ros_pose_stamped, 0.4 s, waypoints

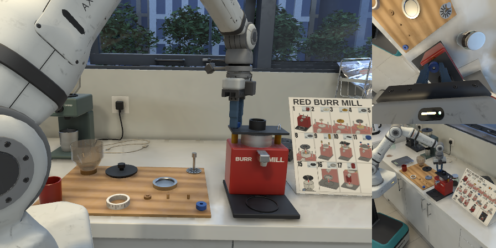R 568 306 1009, 0 0 -100, 80 60 0, 25. Base. Camera 154 -308 1158, 39 90 -21, 92 -39 2
pose: {position: {x: 0.5681, y: 0.3059, z: 1.0088}, orientation: {x: 0.446, y: 0.895, z: 0.000, w: 0.001}}
gripper: {position: 0.0254}
base: {forward: 0.0000, left: 0.0000, turn_left: 0.000}

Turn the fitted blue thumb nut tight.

pose: {position: {x: 0.5680, y: 0.3058, z: 1.0090}, orientation: {x: 0.790, y: 0.613, z: 0.002, w: 0.001}}
gripper: {position: 0.0158}
base: {forward: 0.0005, left: 0.0000, turn_left: 0.001}
